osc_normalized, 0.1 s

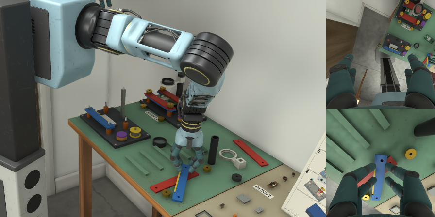R 233 -407 42, 0 0 -100, 44 -90 0, 18, tips 18 -17 131, 19 17 131, -19 17 131, -19 -17 131. L 397 106 439, 0 0 -100, 0 -100 0, 112, tips 19 66 131, 19 -66 131, -19 -66 131, -19 66 131. Base. Camera -736 -825 759, 79 42 -45, 50 -86 8

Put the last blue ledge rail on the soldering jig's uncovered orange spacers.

[0.000, 0.001, -0.018, 0.000, 0.000, 0.000, 0.69, 0.000, 0.000, 0.000, 0.000, 0.000, 0.000, 0.000, 0.000, 0.000, 0.000, 0.000, 0.000, 0.000, 0.000, 0.000, 0.000, 0.000, 0.000, -1.00, 0.000, 0.000, 0.000, 0.000, 0.000, 0.000, 0.000, 0.000, 0.000, 0.000, 0.000, 0.000, 0.000, 0.000, 0.000]
